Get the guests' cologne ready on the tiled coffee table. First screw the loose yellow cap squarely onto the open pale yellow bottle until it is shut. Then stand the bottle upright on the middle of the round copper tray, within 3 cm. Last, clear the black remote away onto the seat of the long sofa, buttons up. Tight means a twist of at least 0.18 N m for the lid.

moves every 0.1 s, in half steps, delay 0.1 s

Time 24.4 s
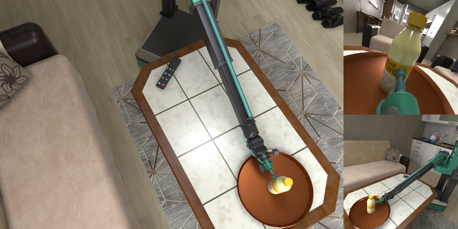C568 R619830298540500408424445467000e590825362

hold
hold
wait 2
R495504506
R492502517
R485502534
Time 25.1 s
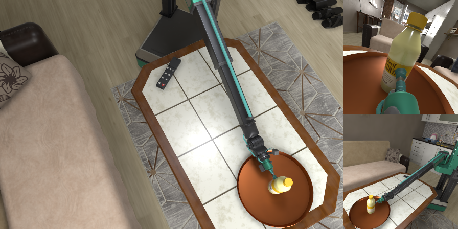C568 R619830298540500408423445467040e590825362

R477502548
R463502570502502501500
R454498583504502501500
R444498593509502504500
R435498591514502505500
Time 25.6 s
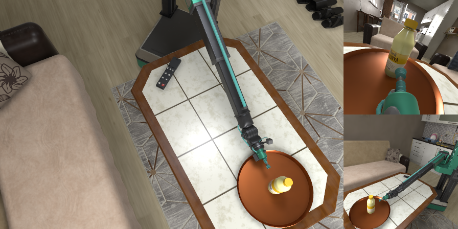C568 R612830313539501408424445467040e583823377

R430500590521502508500
R428500586527502510500
R424500586532504514500
R418500584535504513500
R424500586536504515500
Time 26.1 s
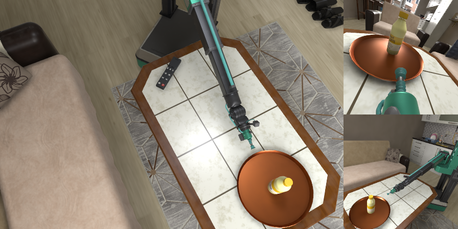C568 R594829337536522409427446458040e568812400

R427500588539502514500
R427500585538504513500
R425500584538504513500
R424500586538506513500
R428500584538506513500
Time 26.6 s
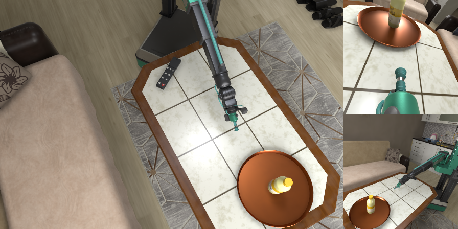C568 R576828360528555421431454444040e554796419

R430500585538506513500
R428500586538506513500
R427502588539506511500
R428502586539506511500
R428504586539506511500
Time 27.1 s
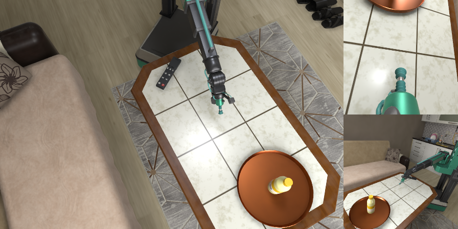C568 R558827383517580443433467434040e542784431

R430504588537506510500
R427506588540508510500
R430508585538508509500
R428510586538508509500
R427510588537508507500
